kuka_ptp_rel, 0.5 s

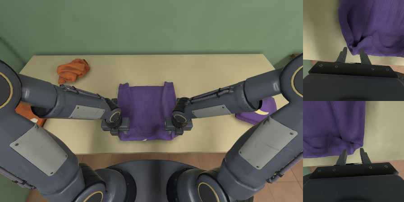R joints -16 24 8 134 -43 35 61, 307 -115 57, 6 0 -100, 1 -100 0, 40. L joints -33 21 -20 137 -30 28 41, 307 152 57, 7 0 -100, 0 -100 0, 40. Torso joints 477. Base. Head 0 54. Camera 45 0 680, 58 0 -81, 0 -100 0

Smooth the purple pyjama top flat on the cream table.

R: PTP_REL {A1 4.27, A2 -11.51, A3 5.35, A4 -6.32, A5 15.22, A6 17.07, A7 -16.46}
L: PTP_REL {A1 0.62, A2 -12.60, A3 2.90, A4 -6.74, A5 6.55, A6 21.39, A7 -8.60}
